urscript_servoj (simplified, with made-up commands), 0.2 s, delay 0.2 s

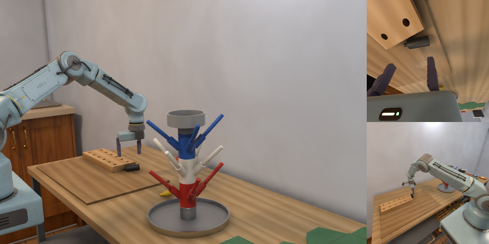R joints -33 63 -27 70 13 64 86, 667 210 94, -1 0 -100, 97 -23 -1, 72. Torso joints 583. Base. Camera -105 -1153 521, 58 79 -20, 80 -60 -3
servoj([-0.5674, 1.0958, -0.4730, 1.2204, 0.2204, 1.1139, 1.5090])
rq_move(2)
set_torso([0.583])
set_base([0.000, 0.000, 0.0000])

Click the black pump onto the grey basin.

servoj([-0.5612, 1.1679, -0.4678, 1.1617, 0.2468, 1.0888, 1.5421])
set_base([0.000, 0.000, -0.0001])
